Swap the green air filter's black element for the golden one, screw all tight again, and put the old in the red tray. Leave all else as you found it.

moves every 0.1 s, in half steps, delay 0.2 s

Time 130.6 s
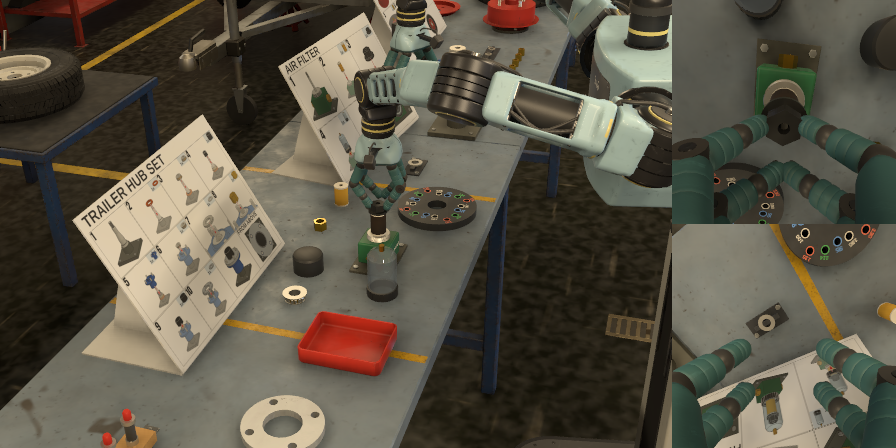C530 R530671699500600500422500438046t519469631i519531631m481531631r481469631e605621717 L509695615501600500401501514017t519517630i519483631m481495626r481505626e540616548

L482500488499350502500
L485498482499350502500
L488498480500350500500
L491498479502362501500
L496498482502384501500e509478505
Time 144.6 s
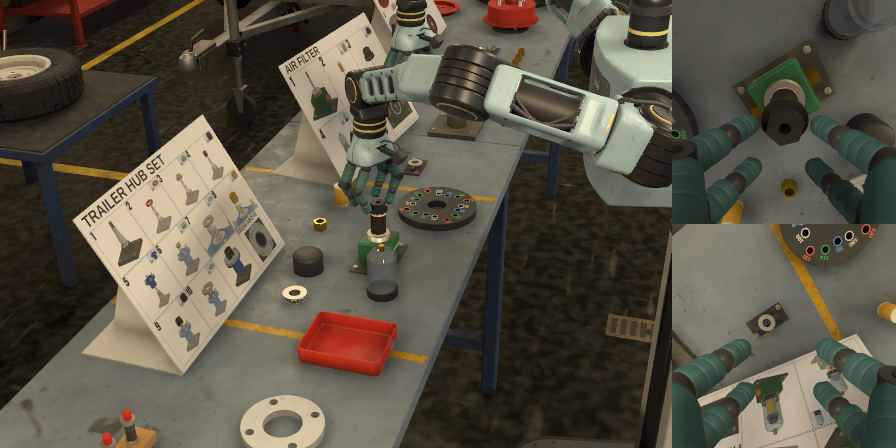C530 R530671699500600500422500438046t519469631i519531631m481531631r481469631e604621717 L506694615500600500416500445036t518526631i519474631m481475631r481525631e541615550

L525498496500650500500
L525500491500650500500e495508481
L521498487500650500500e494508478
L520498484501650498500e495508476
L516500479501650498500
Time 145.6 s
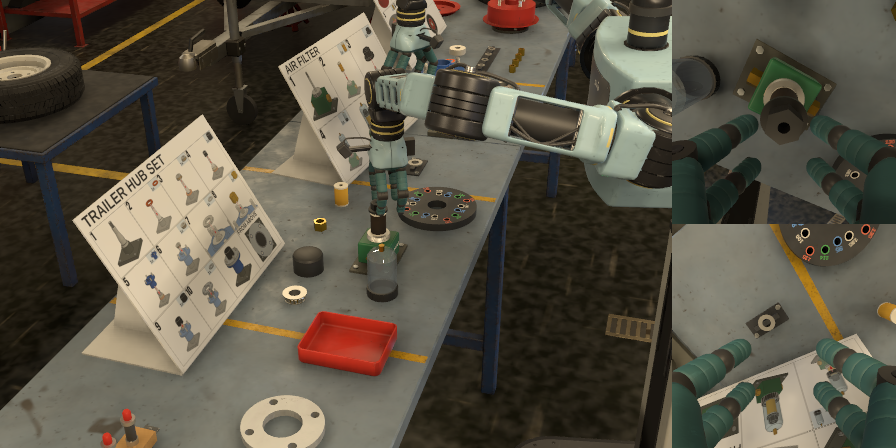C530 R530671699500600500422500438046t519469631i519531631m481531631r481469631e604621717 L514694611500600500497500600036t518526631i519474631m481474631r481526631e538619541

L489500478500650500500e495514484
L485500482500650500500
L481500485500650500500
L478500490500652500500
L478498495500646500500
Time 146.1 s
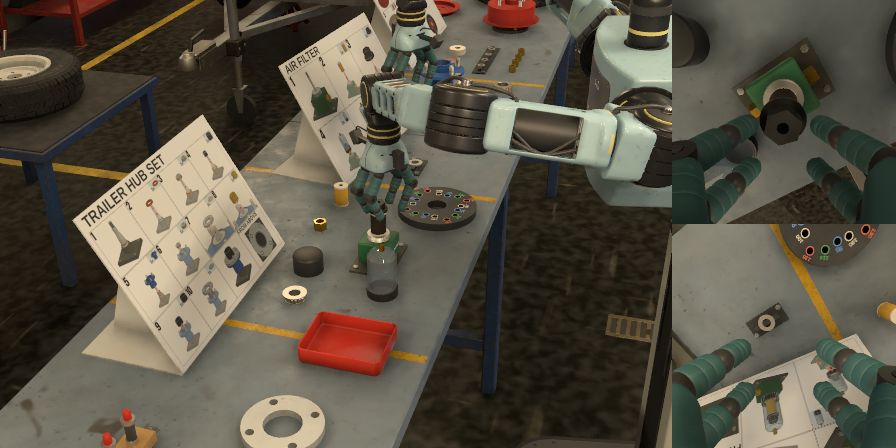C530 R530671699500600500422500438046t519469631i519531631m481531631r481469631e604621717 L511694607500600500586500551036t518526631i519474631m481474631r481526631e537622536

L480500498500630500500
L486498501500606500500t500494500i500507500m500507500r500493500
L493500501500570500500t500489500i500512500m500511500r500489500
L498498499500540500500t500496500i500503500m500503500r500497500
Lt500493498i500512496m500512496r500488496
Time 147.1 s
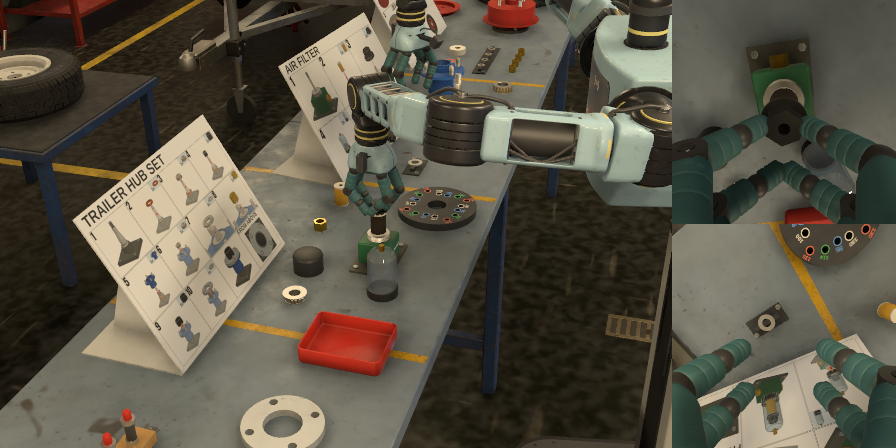C530 R530671699500600500422500438046t519469631i519531631m481531631r481469631e605621717 L507694607500600500588500452018t518517630i519483630m481495626r481505626e536627537

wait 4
L506496497500474500500
L512496495500442500500
L519496495500404500500e503484495
L523496497500378500500e504480497
L525496500500362500500
L526496503500354500500
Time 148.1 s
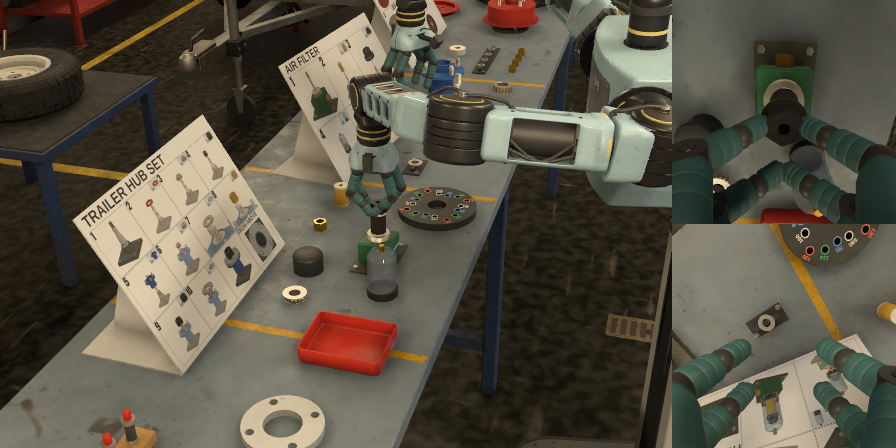C530 R530671699500600500422500438046t519469631i519531631m481531631r481469631e605621717 L508694606500600500597500476018t518517630i519483630m481495626r481505626e536626536

L525496509500352500500
L523496513502352501500
L519496515502352501500
L515496518502352501500e505480524
L509496521500350500500
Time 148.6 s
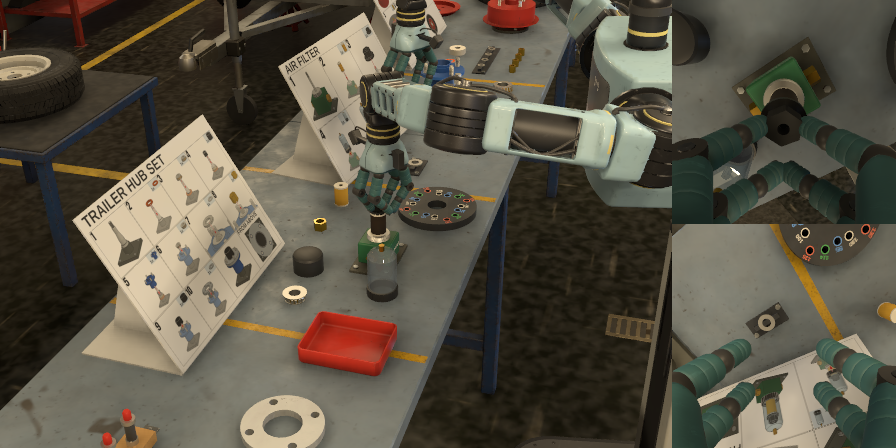C530 R530671699500600500422500438046t519469631i519531631m481531631r481469631e605621717 L512694608500600499572500569018t518517630i519483630m481495626r481505626e537622537

L506496522500350500500
L500496521500350500500
L495496520500352500500
L492496518499352502500
L487496516501352503500
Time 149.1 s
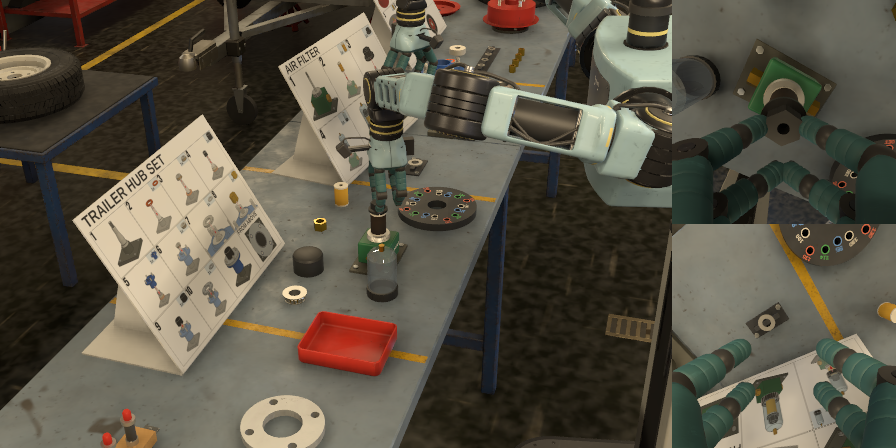C530 R530671699500600500422500438046t519469631i519531631m481531631r481469631e605621717 L513694612501600500476500597018t518517630i519483630m481495626r481505626e538619542

L484496512501350503500
L483496506502350501500e508488527
L480496503500352500500
L480496498500354500500
L484496496500370500500
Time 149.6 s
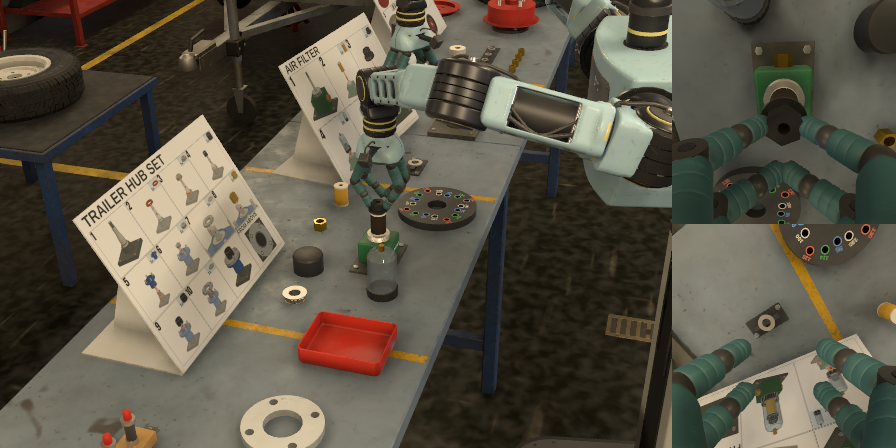C530 R530671699500600501422500438046t519469631i519531631m481531631r481469631e605621717 L510694615500600500404500528018t518517630i519483630m481495626r481505626e539617547

L488496493499390502500
L490492492499416502500
L495492493500438500500
L498492495500464500500
L500494496500482500500
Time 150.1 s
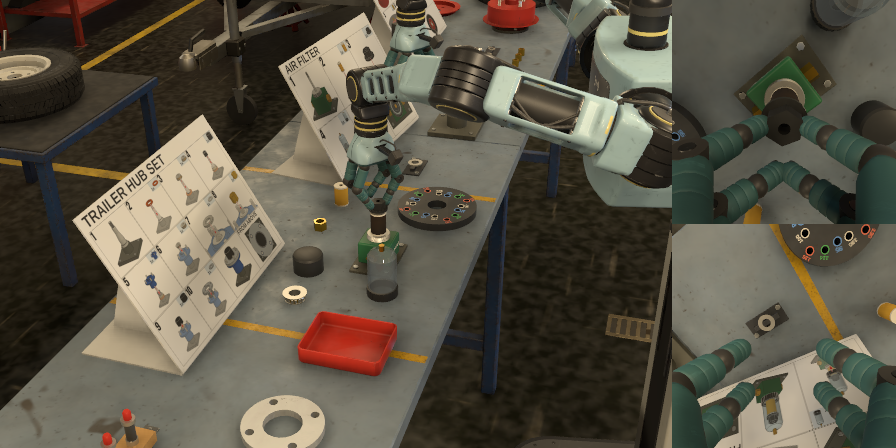C530 R530671699500600500422500438046t519469631i519531631m481531631r481469631e605621717 L506694615500600500417500445018t518517630i519483630m481495626r481505626e541615550

hold
hold
hold
L504478497
L507458495
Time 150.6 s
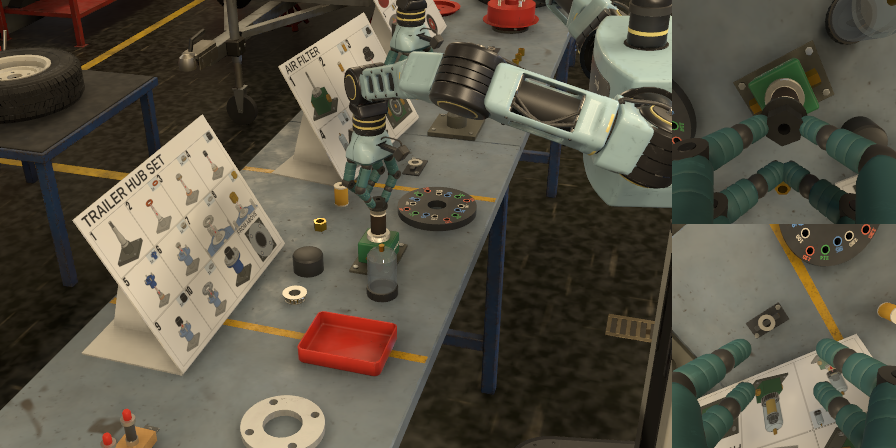C530 R530671699500600500422500438046t519469631i519531631m481531631r481469631e605621717 L506693614500600500427500432018t518517630i519483630m481495626r481505626e541614550

L531446481500498500500
L560450462500494500500
L588468446
L603490434501494498500
L605524435501492498500
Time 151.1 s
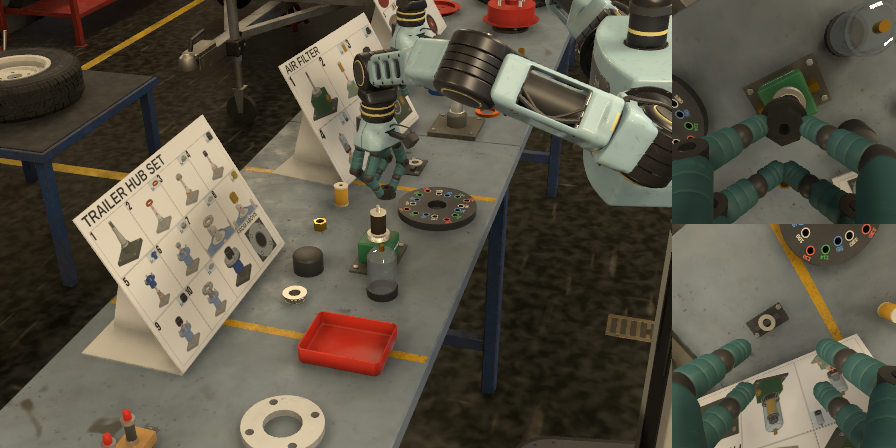C530 R530671699500600500422500438046t519469631i519531631m481531631r481469631e605621717 L511685612500600500428500431018t518517630i519483630m481495626r481505626e542608546

L595556441499492497500e510476462
L570590457499492497500
L543612472499494497500
L522626485499494497500
L512626491
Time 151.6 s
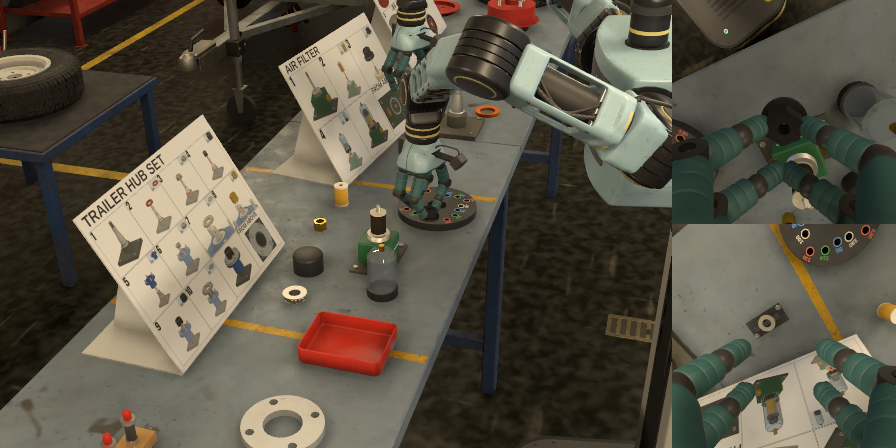C530 R530671699500600500422500438046t519469631i519531631m481531631r481469631e604621717 L529694601499600500432500427018t518517630i519483630m481495626r481505626e545600535

L506610494500496500500
L505588496
L504562497
L504544497t500483493i500528486m500517490r500483490e491532509
L501524498t500494498i500510496m500506497r500494497e493524501
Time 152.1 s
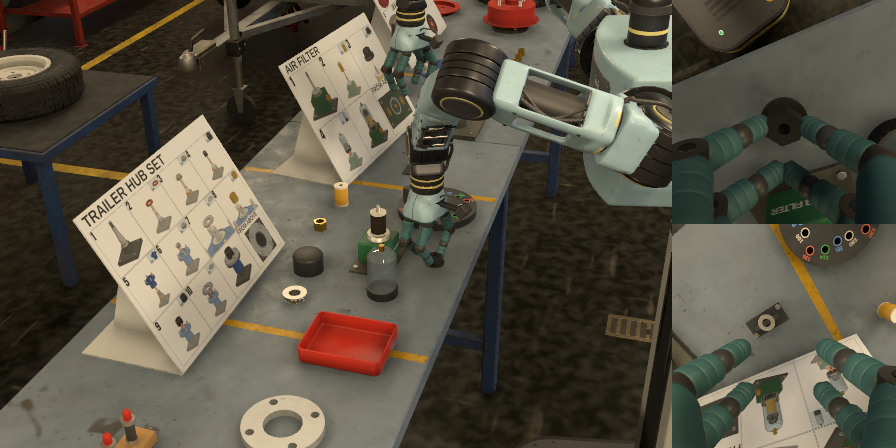C530 R530671699500600500422500438046t519469631i519531631m481531631r481469631e604621717 L531717599501600500434500425017t518517630i519483630m481495626r481505626e541611542

L501512498t500501500i500499500m500499500r500501500
Lt500503500i500497500m500497500r500503500
Lt500505500i500496500m500495500r500505500
Lt500511501i500490500m500485503r500515503
Lt500509501i500492501m500484504r500517504
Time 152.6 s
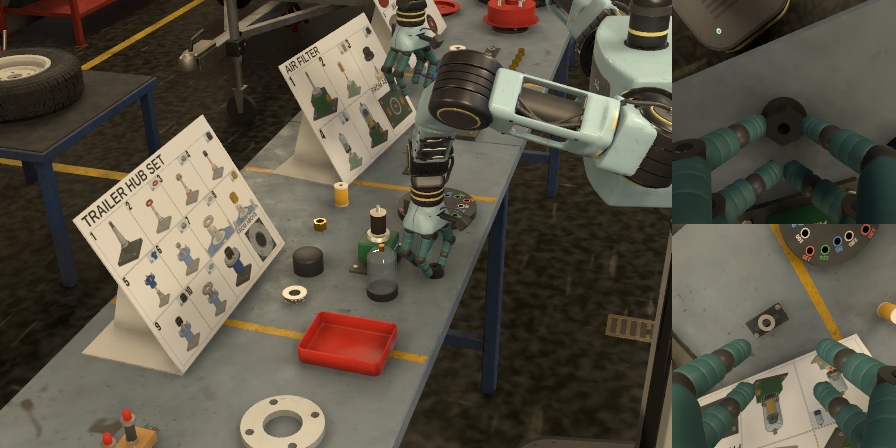C530 R530671699500600500422500438046t519469631i519531631m481531631r481469631e604621717 L531721599500600500434500425023t518520630i519480631m481492627r481507626e540615543

Lt500505501m500486504r500515504
Li500498500m500491502r500509502
Lr500505501
Lm500497500
Lm500498500r500502500
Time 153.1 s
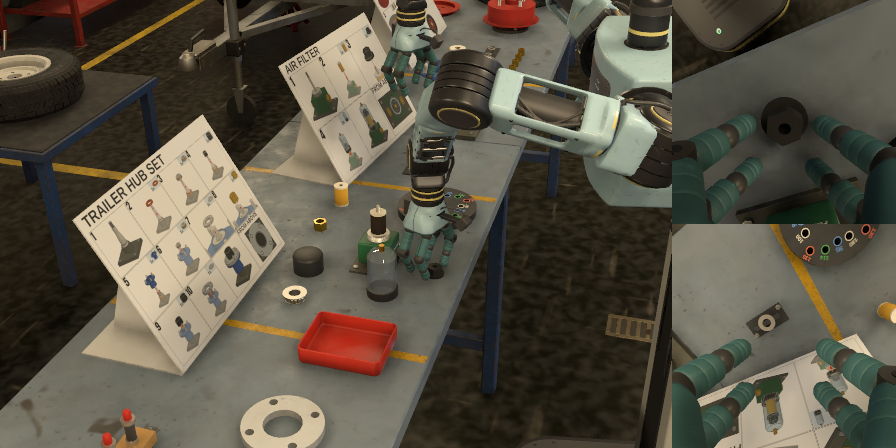C530 R530671699500600500422500438046t519469631i519531631m481531631r481469631e604621717 L531721600500600500434500425040t518528631i519472631m481475631r481525631e540615543

hold
hold
hold
hold
L501502498
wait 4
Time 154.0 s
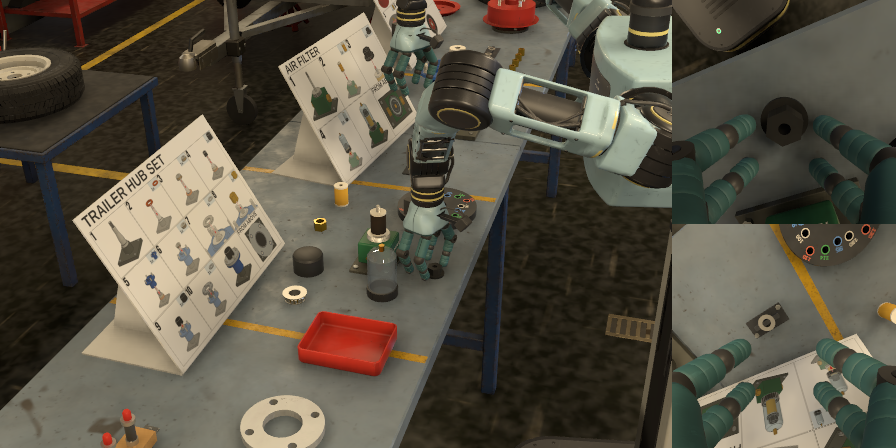C530 R530671699500600500422500438046t519469631i519531631m481531631r481469631e604621717 L531722600500600500434500425040t518528631i519472631m481472631r481528631e539615543

L502480497t500503500i500497500m500496500r500503500
L502458497
L501428498500496500500m500497500
L501406498500494500500
L501388498500490500500
L497378498500490500500
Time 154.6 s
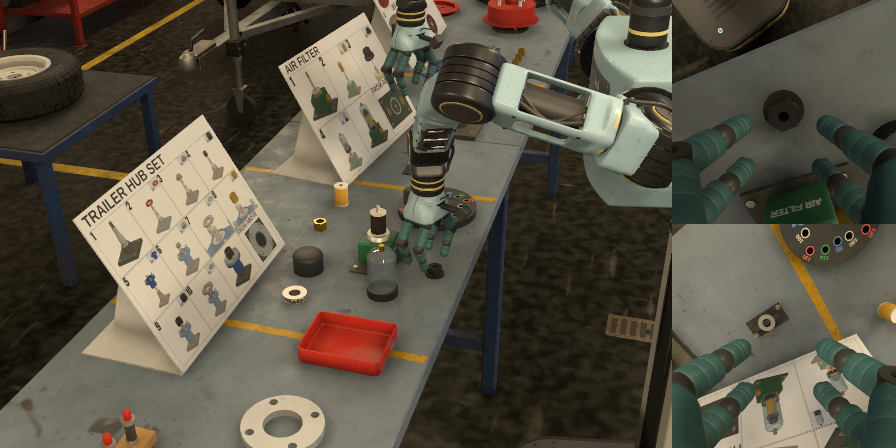C530 R530671699500600500422500438046t519469631i519531631m481531631r481469631e604621717 L531714600500600500435500424045t518531631i519470631m481469631r481530631e540612541

L486376504500488500500
L470382513501488498500
L445404529501486498500
L421432543499486497500
L404464554498486499500
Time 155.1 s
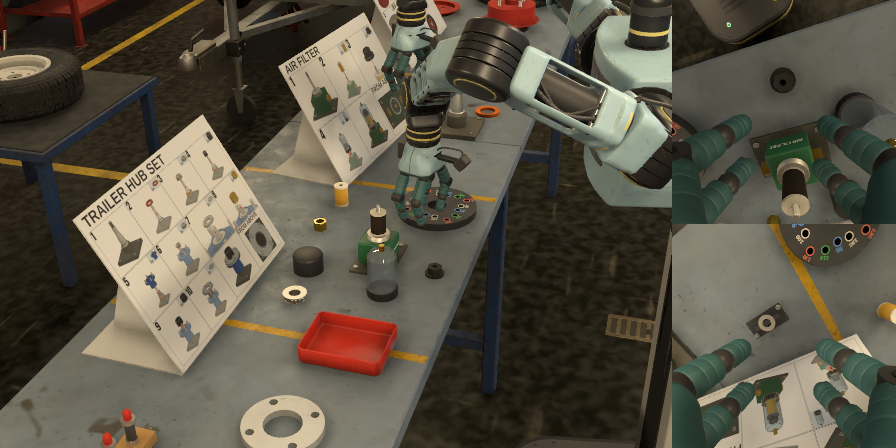C530 R530671699500600500422500438046t519469631i519531631m481531631r481469631e604621717 L527691601500600501441500420046t518531631i519469631m481469631r481530631e545601535

L397490557500488500500
L411526549501488503500
L431554537501488503500
L459568521
L479568509501494503500
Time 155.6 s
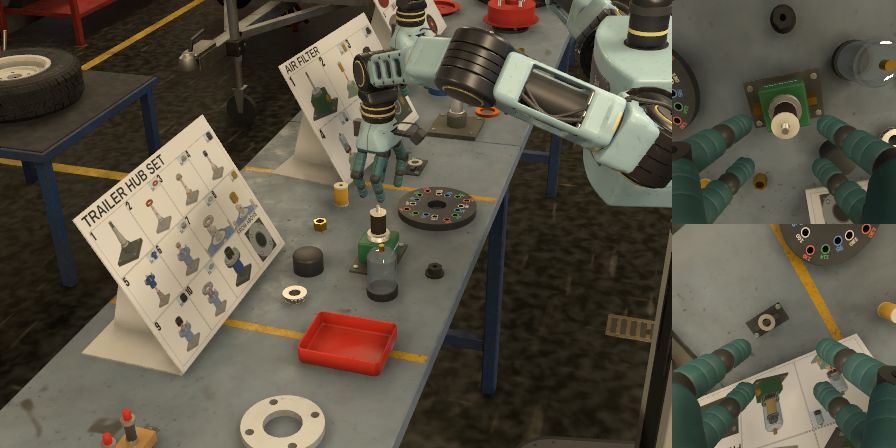C530 R530671699500600500422500438046t519469631i519531631m481531631r481469631e604621717 L509687611501600500448500414046t518531631i519469631m481469631r481530631e543607545

L495558502
L499548497t500494500i500506500m500506500r500495500
L502532497t500488500i500512500m500512500r500489500
L501518498t500488500i500512500m500512500r500488500
Lt500489500i500511500m500512500r500489500
